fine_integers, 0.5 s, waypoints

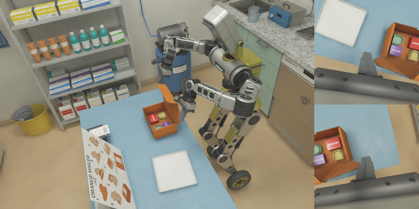R 441 -184 187, 40 -10 -91, -4 -100 9, 0. L 439 194 187, 40 10 -91, 5 -99 -9, 0. Base. Camera 758 1111 1165, -16 -73 -66, -95 30 -11
44106,-18381,18718,29830,-301,6205,0,43899,19417,18729,-29817,-481,-6228,0,0,0,0

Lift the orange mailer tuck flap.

43813,-16890,18722,29692,-228,7129,466,43570,17521,18719,-29669,-561,-7156,0,17,1,0
